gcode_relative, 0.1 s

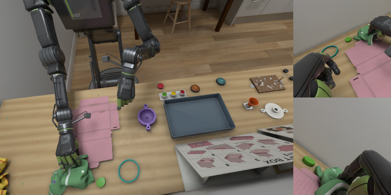R 790 -78 41, 65 11 -76, 74 13 66, 1, tips 16 33 123, 21 49 125, 5 48 126, -12 47 122, -28 86 110. L 563 123 134, 5 -35 -93, -100 5 -8, 36, tips 15 -12 112, 16 -82 113, 6 -44 74, -10 -40 66, -21 -39 60. Base. Camera 920 207 749, -51 7 -86, 14 99 0

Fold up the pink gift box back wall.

T1 G91 G1 X0.0 Y0.0 Z0.0 A0.0 B0.0 C0.0 S0.0
T2 G91 G1 X0.0 Y0.0 Z0.0 A0.0 B0.0 C0.0 S36.7
